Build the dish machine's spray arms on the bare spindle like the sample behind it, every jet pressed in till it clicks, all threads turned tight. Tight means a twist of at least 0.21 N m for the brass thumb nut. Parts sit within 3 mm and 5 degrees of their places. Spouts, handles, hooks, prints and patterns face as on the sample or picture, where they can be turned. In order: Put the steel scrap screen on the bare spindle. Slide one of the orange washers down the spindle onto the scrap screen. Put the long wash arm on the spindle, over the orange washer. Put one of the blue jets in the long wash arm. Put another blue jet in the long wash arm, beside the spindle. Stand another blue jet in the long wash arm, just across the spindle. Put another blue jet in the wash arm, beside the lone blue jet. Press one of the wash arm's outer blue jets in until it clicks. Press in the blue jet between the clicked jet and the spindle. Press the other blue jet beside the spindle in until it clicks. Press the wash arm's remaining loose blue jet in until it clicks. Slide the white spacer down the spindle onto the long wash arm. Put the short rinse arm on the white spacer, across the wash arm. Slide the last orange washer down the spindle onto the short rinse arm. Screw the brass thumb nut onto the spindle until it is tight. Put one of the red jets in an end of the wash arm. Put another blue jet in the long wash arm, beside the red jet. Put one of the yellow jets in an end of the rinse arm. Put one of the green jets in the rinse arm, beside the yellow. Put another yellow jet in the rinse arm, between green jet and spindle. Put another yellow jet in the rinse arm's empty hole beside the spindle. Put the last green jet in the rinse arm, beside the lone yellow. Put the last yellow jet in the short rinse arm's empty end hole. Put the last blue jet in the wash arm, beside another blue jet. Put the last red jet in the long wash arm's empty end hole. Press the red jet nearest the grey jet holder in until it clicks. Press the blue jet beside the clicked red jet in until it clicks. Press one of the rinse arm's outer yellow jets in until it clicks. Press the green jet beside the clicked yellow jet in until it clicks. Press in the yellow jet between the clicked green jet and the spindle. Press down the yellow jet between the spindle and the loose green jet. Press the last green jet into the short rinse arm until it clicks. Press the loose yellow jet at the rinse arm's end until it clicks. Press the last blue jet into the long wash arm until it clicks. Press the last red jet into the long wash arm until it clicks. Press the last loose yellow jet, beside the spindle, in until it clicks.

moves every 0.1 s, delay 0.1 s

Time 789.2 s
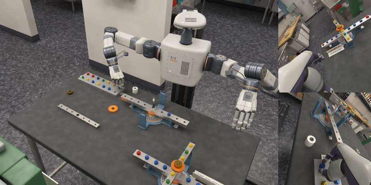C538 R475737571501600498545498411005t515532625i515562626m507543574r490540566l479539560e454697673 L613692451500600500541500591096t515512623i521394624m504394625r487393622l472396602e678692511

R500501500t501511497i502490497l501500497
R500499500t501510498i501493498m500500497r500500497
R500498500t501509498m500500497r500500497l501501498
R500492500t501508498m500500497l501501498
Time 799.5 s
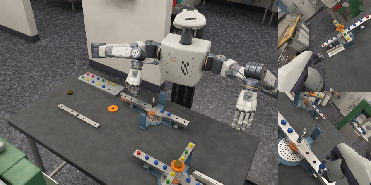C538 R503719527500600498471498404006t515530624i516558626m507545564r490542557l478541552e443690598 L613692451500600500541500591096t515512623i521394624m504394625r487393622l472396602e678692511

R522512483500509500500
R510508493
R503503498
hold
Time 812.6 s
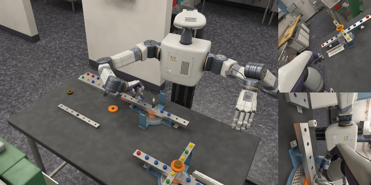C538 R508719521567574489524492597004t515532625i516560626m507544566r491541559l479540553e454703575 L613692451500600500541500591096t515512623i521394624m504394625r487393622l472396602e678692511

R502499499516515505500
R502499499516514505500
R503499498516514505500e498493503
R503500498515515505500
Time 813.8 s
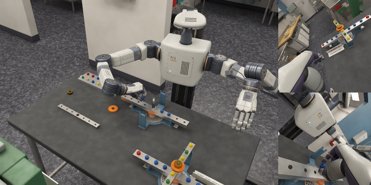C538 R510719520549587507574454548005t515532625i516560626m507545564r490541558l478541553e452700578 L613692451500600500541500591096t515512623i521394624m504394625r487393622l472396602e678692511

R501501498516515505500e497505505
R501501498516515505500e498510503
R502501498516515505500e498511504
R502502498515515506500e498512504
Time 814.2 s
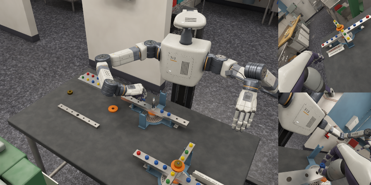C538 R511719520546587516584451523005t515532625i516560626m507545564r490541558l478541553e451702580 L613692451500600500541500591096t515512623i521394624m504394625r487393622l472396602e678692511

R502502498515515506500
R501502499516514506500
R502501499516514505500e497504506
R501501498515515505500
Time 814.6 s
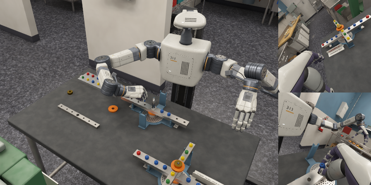C538 R511720519544586525590456496005t515532625i516560626m507545564r490541558l478541553e450704582 L613692451500600500541500591096t515512623i521394624m504394625r487393622l472396602e678692511

R501502498515515505500
R501502498515515505500
R502503499516515505500
R501503499516515506500
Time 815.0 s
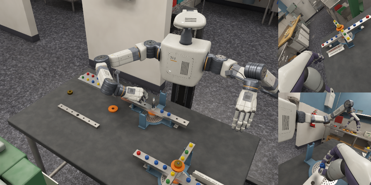C538 R512720519545583534589464471005t515532625i516560626m507545564r490541558l478541553e449705584 L613692451500600500541500591096t515512623i521394624m504394625r487393622l472396602e678692511

R501503498516514506500t502510497r500501499
R501502498515514505500
R501503498515515505500
R501504499515515505500
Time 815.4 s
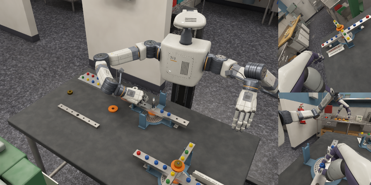C538 R512721519546578543583479448005t516532625i516560626m507545564r490542557l478541552e448702586 L613692451500600500541500591096t515512623i521394624m504394625r487393622l472396602e678692511

R501505499515514506500
R501507499513512505500
R501509499510509504500
R501507500
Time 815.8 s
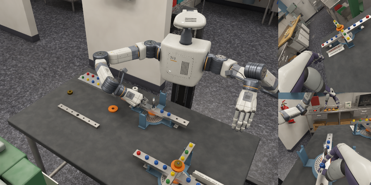C538 R513723519550572548573496431005t516532625i516560626m507545564r490542557l478541552e447700588 L613692451500600500541500591096t515512623i521394624m504394625r487393622l472396602e678692511

R500503500502502500500
hold
hold
R499501499
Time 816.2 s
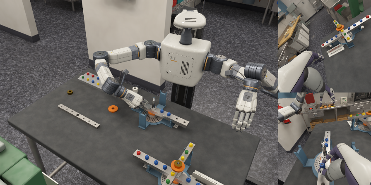C538 R513724519552570550569500428005t516532625i516560626m507545564r490542557l478541552e446700588 L613692451500600500541500591096t515512623i521394624m504394625r487393622l472396602e678692511

R499502498
R499503498
R500504499
R500507500
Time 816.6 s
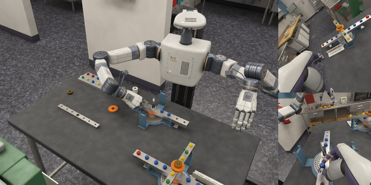C538 R513725518552570549569500428005t516532625i516560626m507545564r490542557l478541552e447701588 L613692451500600500541500591096t515512623i521394624m504394625r487393622l472396602e678692511

R500509500
R500507500
hold
hold
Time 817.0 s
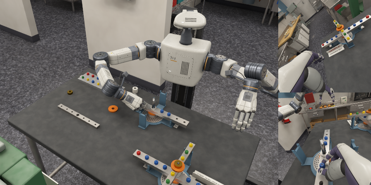C538 R513728518552570550569500428005t517532625i516560626m507545564r490542557l478541552e447702588 L613692451500600500541500591096t515512623i521394624m504394625r487393622l472396602e678692511

Rt500507498i500493498
R500500500t500503499i500498499
R500499500t500499500i500501500
R500496500t500497500i500503500
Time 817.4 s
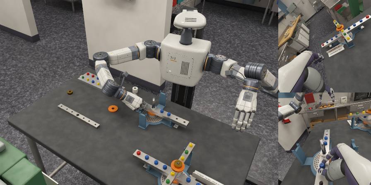C538 R513727518552570549569500428006t517532625i516561626m507545564r490542557l478541552e447702588 L613692451500600500541500591096t515512623i521394624m504394625r487393622l472396602e678692511

R498486501500500501500t500495500i500505500
R494477505499501502500t499491499i499510499m500500502r500499504l500498502
R481475517496503506500t499494500i499507500m500497505l500499504e489482524
R466481530492505509500m500498505e482484543
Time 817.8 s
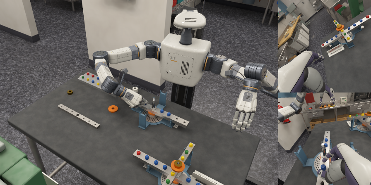C538 R511722519551571549569500428016t516525624i515568625m507545565r490541559l478540554e446700589 L613692451500600500541500591096t515512623i521394624m504394625r487393622l472396602e678692511

R455488539490506512500m499499507r500500502l500500503e480485557
R452496542489506513500r500500502
R453501542490506514500m500501504r500500502l500500502
R453504542490506514500r500500502
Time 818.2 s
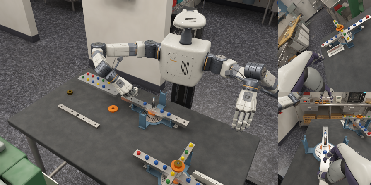C538 R495719533542584535563501422018t516523625i515571626m506543573r490541563l478540557e440695608 L612692451500600500541500591096t515512623i521394624m504394625r487393622l472396602e678692511

R453505541490506514500r500500502
R453508541490505513500r500500502l501500501
R453509541490505513500
R453511541490506513500r500499501l501499501
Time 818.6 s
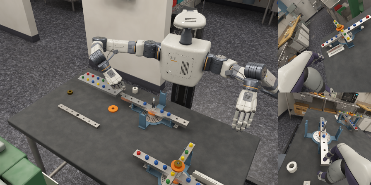C538 R477721549528594521556502417019t516523625i515571626m507543574r490541565l478540559e439696632 L613692451500600500541500591096t515512623i521394624m504394625r487393622l472396602e678692511

R454512541490506514500r500499501
R454514541490506514500
R455517540490506513500
R458520537490506512500e525506553 Le501500500
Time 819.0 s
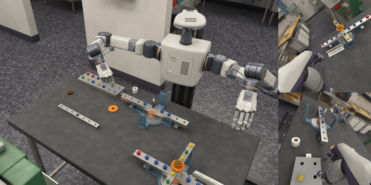C538 R460726564512599507549500413019t516523625i515571626m507543574r490540566l479539559e445698656 L613692451500600500541500591096t515512623i521394624m504394625r487393622l472396602e678692511

R469524527493504509500
R483524515496502506500
R493518506
hold
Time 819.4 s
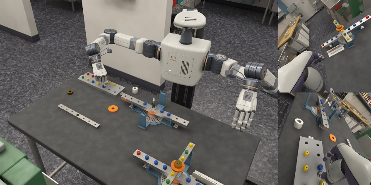C538 R449735574501600498545498411019t516523625i515571626m507543574r490540566l479539559e453700672 L613692451500600500541500591096t515512623i521394624m504394625r487393622l472396602e678692511

hold
hold
R501504499t499507500i500493500
R501508497
R501508498t499507500i500493500
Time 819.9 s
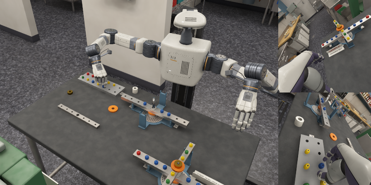C538 R449736574500600498545498411017t516524625i515569626m507543574r490540566l479539559e454700673 L613692451500600500541500591096t515512623i521394624m504394625r487393622l472396602e678692511

Rt500506499i501493499
Rt500507499i501493499
Rt501507499i501494500
Rt501504500i499500500
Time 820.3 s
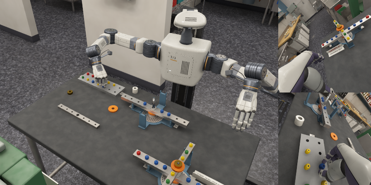C538 R449737573500600499545499411007t515530625i516561625m507544574r490540566l479539559e453700673 L613692451500600500541500591096t515512623i521394624m504394625r487393622l472396602e678692511

Rt501505498i501495498
Rt501510497i501490496m500500497r500500497l500500498
R500503499500500499500t501514495i502486495
Rt501514496i502488496m500500497r500500497l501500497
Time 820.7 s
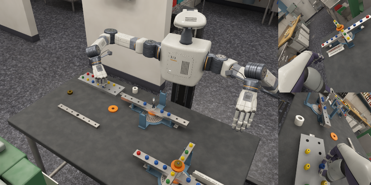C538 R449737573500600499545499411006t515531624i516559625m507544574r490540565l479539559e453700673 L613692451500600500541500591096t515512623i521394624m504394625r487393622l472396602e678692511

Rm500500497r500500497
R499502500t502512497i502490497m500500497r500500497l501501497
R499501500t501510497i501491497m500500497r500500497
R499500500m500500497r500500497l500500498
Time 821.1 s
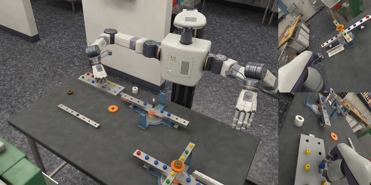C538 R449737573501600499545499411005t515531624i516559625m507544569r490540561l479539556e453700672 L613692451500600500541500591096t515512623i521394624m504394625r487393622l472396602e678692511

R500499500t501509498i501492498m500500497r500501497l500500498
R500492500t500508498m500500497l500500498
R500482500m500500497l500501498
R505475496i501492497r499501499
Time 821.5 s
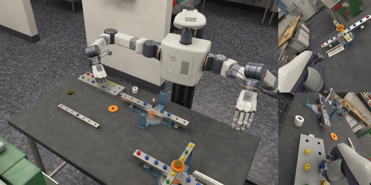C538 R449737573501600499545498411005t515532624i516560626m507544566r490541558l479540553e453700672 L613692451500600500541500591096t515512623i521394624m504394625r487393622l472396602e678692511

R513476490t501507498m500501498l500501499
R524480481r500502499
R533483473
R540485467
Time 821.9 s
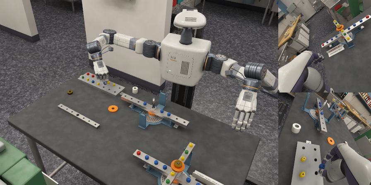C538 R453728570501600499545498411006t514531624i516559625m507545563r490542557l478541552e451699669 L613692451500600500541500591096t515512623i521394624m504394625r487393622l472396602e678692511

R544487464
R544490464
R544491465
R544492465i501494498m500500501
